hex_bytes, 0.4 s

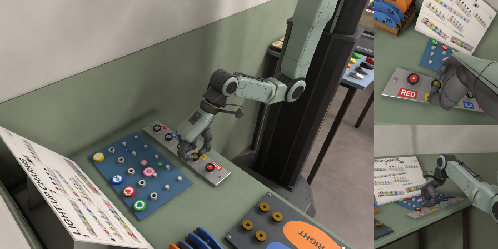R 37 688 637, 6 99 -11, -87 0 -49, 9, tips 22 35 128, 24 74 130, 8 53 82, -13 50 73. Camera 1535, 1 65 76, 100 -1 0

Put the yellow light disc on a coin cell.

7D284A794800800800E338007F18067FC80E7FA80080080080080080D
